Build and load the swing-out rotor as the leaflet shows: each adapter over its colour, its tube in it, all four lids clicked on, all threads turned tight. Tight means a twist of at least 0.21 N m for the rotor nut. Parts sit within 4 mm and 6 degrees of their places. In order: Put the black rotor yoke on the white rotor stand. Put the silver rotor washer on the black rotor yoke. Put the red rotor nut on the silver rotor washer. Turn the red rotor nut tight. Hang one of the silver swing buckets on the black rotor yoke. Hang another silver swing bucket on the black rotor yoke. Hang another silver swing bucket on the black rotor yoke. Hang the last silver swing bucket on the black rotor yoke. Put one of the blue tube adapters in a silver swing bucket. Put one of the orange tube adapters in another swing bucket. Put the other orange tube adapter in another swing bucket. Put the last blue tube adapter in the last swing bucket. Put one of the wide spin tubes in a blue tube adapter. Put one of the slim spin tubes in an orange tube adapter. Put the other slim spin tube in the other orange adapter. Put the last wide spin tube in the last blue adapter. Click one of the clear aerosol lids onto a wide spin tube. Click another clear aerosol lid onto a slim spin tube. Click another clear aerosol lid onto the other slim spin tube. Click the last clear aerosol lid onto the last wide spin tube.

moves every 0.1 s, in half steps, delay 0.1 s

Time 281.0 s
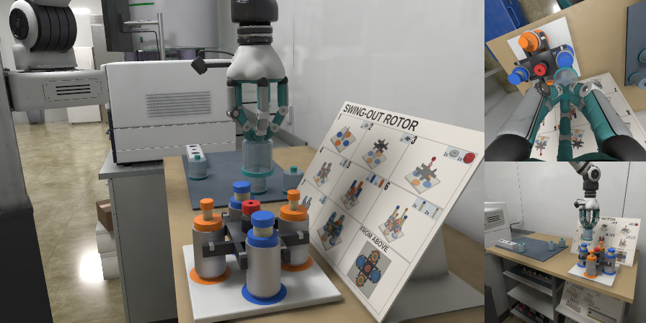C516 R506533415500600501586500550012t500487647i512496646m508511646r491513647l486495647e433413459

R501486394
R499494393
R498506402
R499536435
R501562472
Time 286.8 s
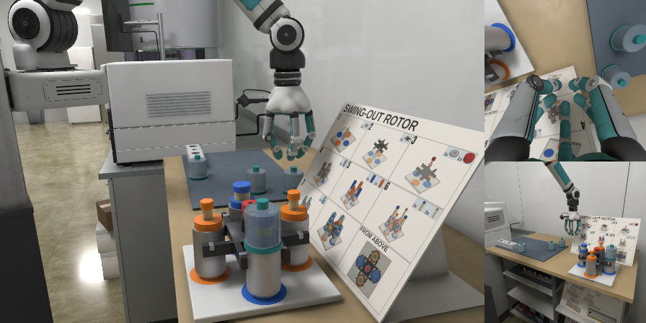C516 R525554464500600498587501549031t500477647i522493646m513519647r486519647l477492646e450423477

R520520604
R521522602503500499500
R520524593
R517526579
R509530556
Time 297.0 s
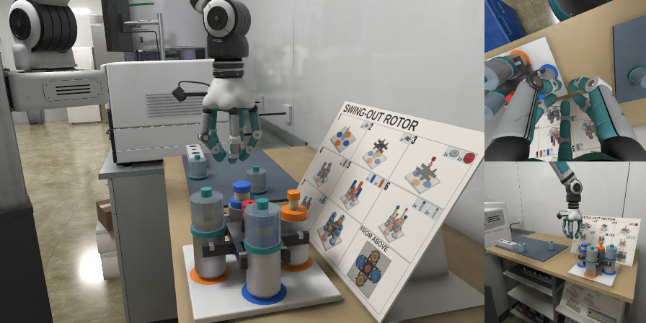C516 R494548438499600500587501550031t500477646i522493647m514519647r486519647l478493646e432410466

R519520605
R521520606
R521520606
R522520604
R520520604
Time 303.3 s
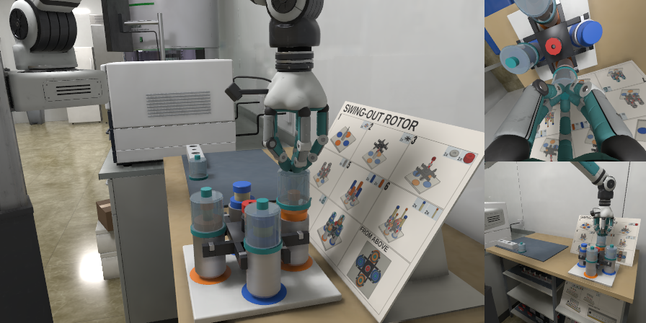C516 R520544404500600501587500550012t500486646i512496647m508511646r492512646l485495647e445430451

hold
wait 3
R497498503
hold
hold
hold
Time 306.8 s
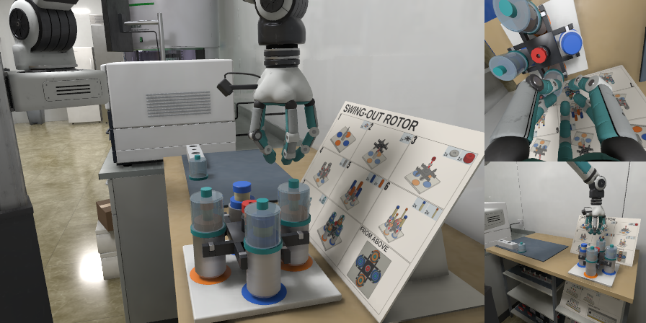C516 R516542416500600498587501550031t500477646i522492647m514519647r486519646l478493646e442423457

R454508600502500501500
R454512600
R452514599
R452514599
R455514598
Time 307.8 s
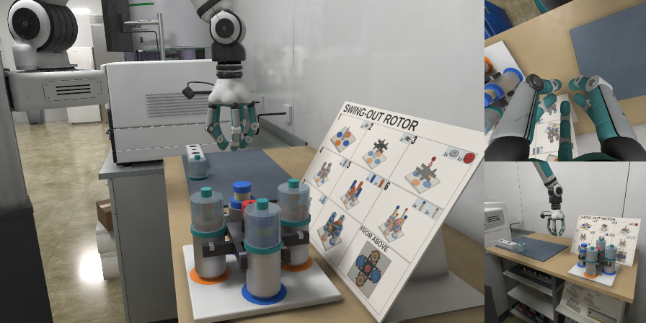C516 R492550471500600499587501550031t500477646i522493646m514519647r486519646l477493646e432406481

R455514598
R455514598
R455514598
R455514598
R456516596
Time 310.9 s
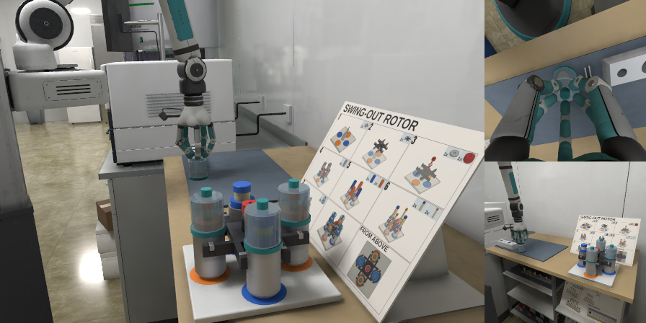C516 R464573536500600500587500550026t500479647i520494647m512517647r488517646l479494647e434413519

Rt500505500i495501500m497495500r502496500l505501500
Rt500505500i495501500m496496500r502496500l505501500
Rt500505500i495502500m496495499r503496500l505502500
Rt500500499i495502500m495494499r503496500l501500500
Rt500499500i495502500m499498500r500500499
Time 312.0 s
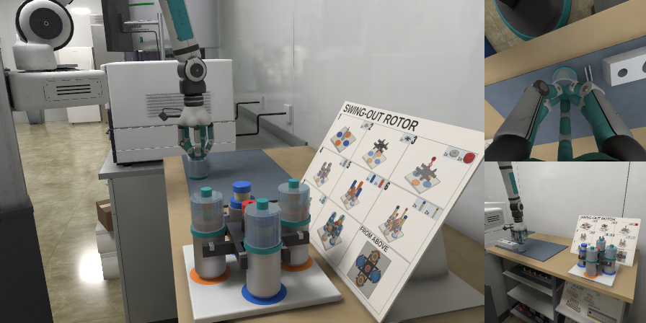C516 R464571536500600500587500550012t500486646i512496646m508511647r491512646l485495647e434413518

R518442436m489485488
R524448417i484506490m489485489
R528456407
R529462404
R528466401
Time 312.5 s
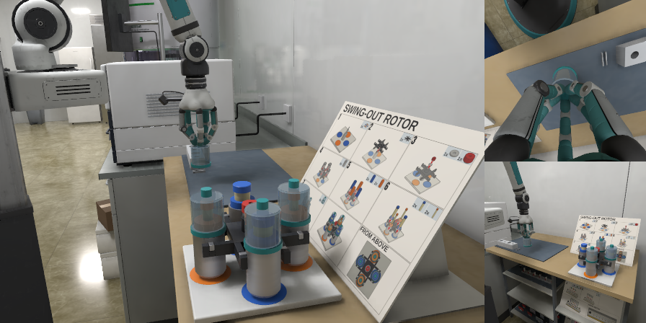C516 R469557519500600501587499550012t500486646i512496646m508511647r491512646l485495647e426403504

R528470401
R528470401
R529470399
R529470399
R530470402
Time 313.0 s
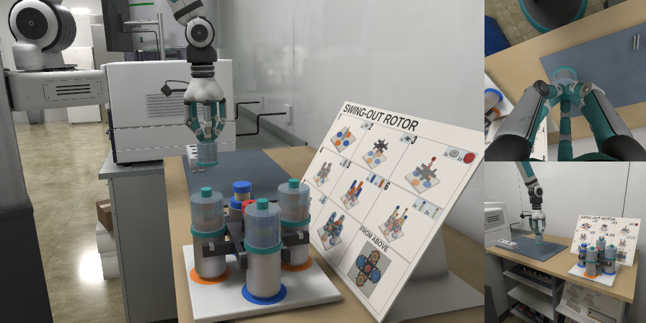C516 R476549492500600501587499550012t500486646i512496646m508511647r491512646l485495647e422400490

R530470402
R528470401
R528470401
R528470401
R530470402
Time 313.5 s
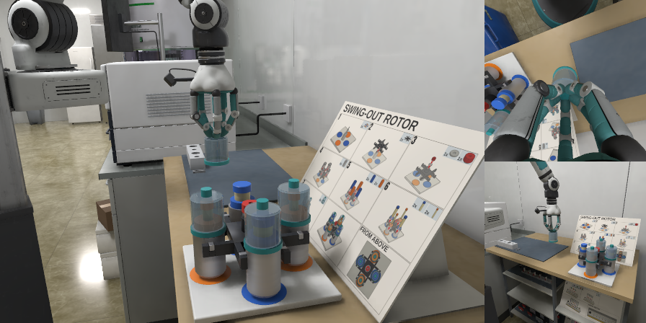C516 R484541465500600501587499550012t500486646i512496646m508511647r491512646l485495647e421400480

R530470402
R528472401i485506490m488486489
R527472403
R527474403
R528482401501500498500
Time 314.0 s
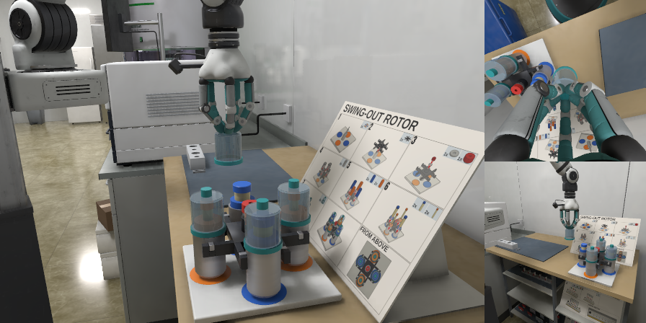C516 R493533438500600501587499550012t500487646i512496646m508511647r491512646l485495647e423403470

R526498407
R516532440498500499500
R507560477
R501560498
R498544504
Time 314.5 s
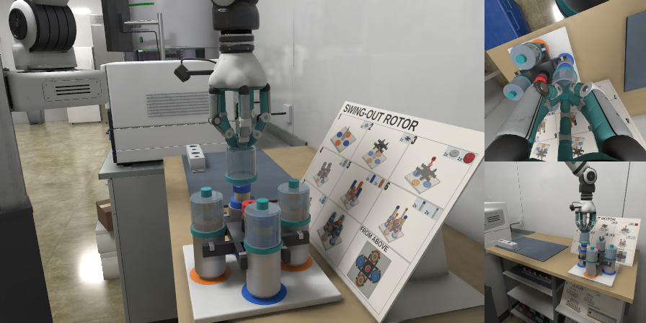C516 R498538418500600501587499550012t500487646i512496646m508511647r491512646l485495647e431411460

R497522503
R497506501t500513492i486506491r512484488l519506488
hold
hold
hold
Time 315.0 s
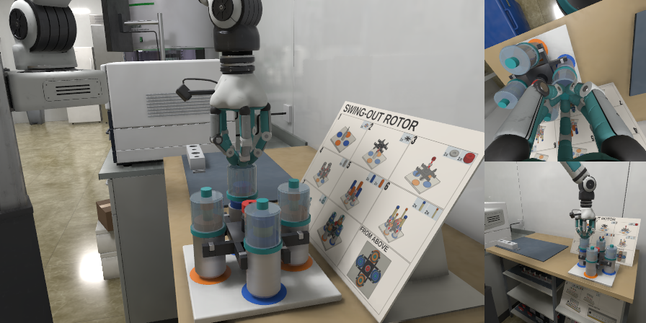C516 R498545418501600501587499550012t500487646i512496646m508511647r491512646l485495647e433414458

R497498503
R496498505
R496496505
hold
hold
hold
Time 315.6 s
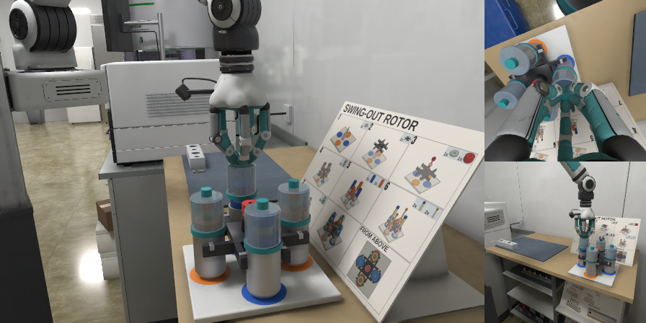C516 R498544419501600501587499550012t500487646i512496646m508511647r491512646l485495647e433414459

R499508502
R499516502498500499500
R499516502
R499510502
R497510501
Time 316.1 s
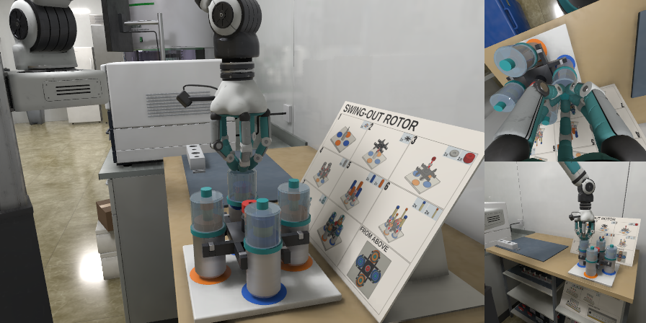C516 R498548419501600500587499550012t500487646i512496646m508511647r491512646l485495647e434415458

R497514501
R497518501i487506492m488487490r513484488
R497518501
R497518501
R497524503
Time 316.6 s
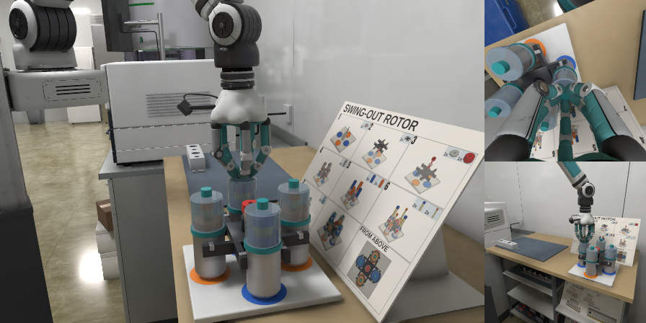C516 R498551419501600500587499550012t500487646i512496646m508511647r492512646l486495646e436417457

R497524501t500513493i483505489m489485488r511484489
hold
hold
hold
R497510503t500510495i487504492m491488492r508488492l514504492
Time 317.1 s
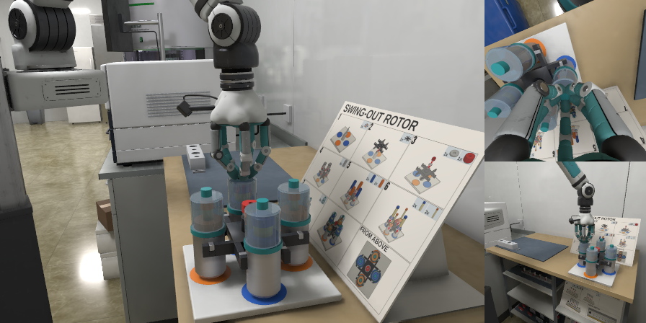C516 R498551419502600500587499550012t500487646i512496646m508511646r492512646l486496646e436417457

R497500503t500503499i496501498m497496498r503496498l505502498
R497498501t500499500i501500500m501500500r499500500l500499500
R497498501l499500500
Rt500499499m500501499r500500499
Ri500500499m500501499r500501499l499500499
Rt500497499i503499499m501502499r499502499l498499499
R499494502t500493500i508497500m504506500r496506500l493498500
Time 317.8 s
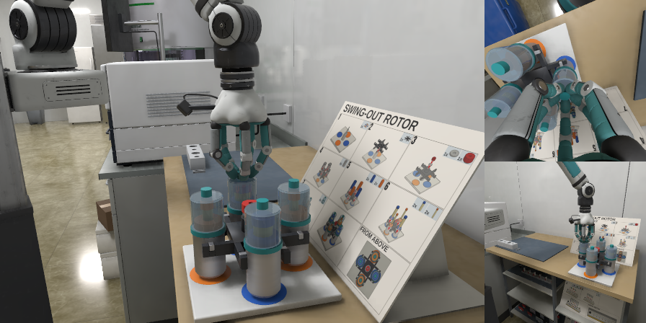C516 R498551419501600500587499550017t500484646i514496646m510513646r490514646l484495647e436417457

R499474502t500491500i511497500m505507500r494508500l491497500
R499452508t500498501i504499501m502502501r498502501l498499501
R503442536t500497501i503499501m502503501r498502501l498499501
R507442566t500495500i504498500m503504500r498503500l497499500
R513454590t500491500i508497500m505507500r495506500l493497500
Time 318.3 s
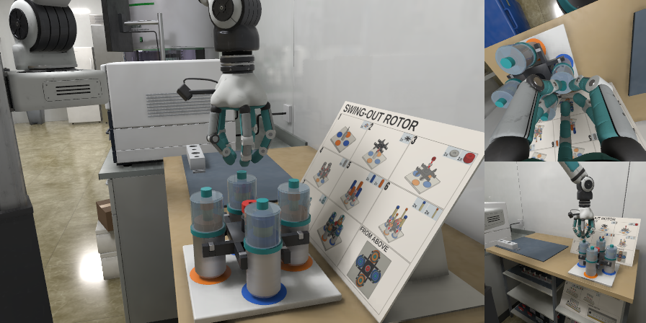C516 R499543422501600500587499550030t500478646i522493646m513518647r486519647l477493647e433412461

R514468603t500489500i510497500m506509500r494508500l490497500
R516480608t500489500i511496500m507510500r493509500l489496500
R516486608t500489500i512496500m507510500r493510500l488496500
R516490608t500489500i512496500m507510500r493510500l488496500
R516492608t500490500i511497500m507509500r493509500l489497500
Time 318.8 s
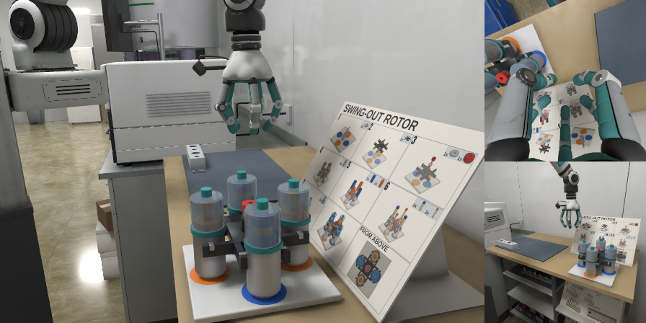C516 R503535450501600499587500550058t500462646i535489646m521530646r478530647l465489647e429406475

R512494600t500493500l493498500
R511496589i504499500
R508498568
R506498548
R503498525
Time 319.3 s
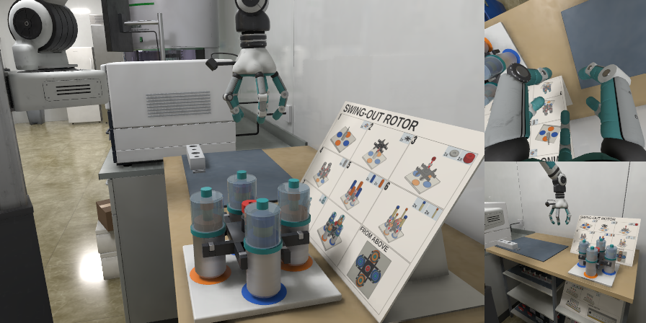C516 R507534475501600499587500550080t500452646i545486646m528538646r472538647l455486647e430405484

hold
hold
hold
hold
hold
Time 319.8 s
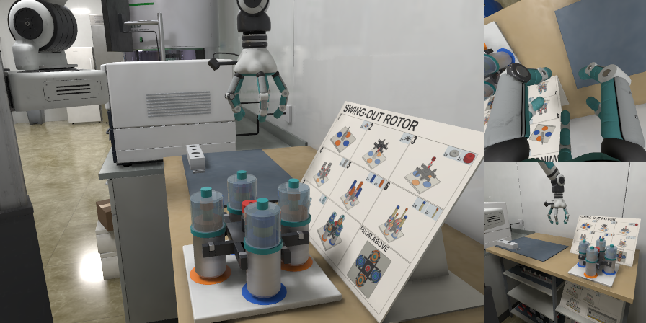C516 R508534479501600500587499550080t500452646i545486646m528538646r472539647l455485647e430405486

R497500497
hold
hold
hold
hold
hold
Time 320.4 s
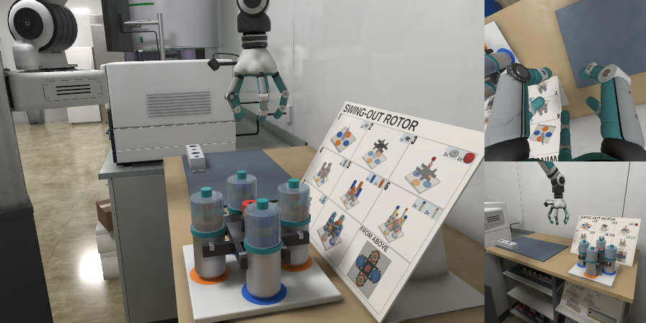C516 R508534478501600500587499550080t500452646i545486646m528538646r472539647l455485647e430405485

hold
hold
hold
hold
hold
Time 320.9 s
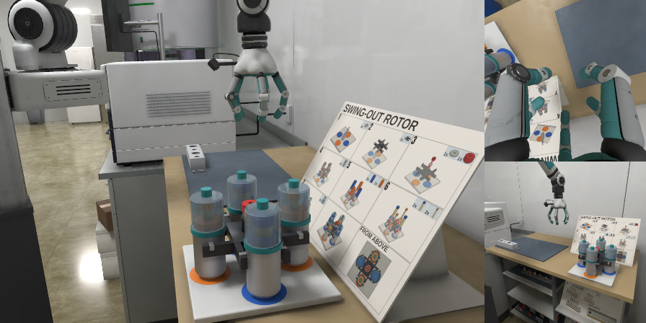C516 R508534478501600500587499550080t500452646i545486646m528538646r472539647l455485647e430405485

done
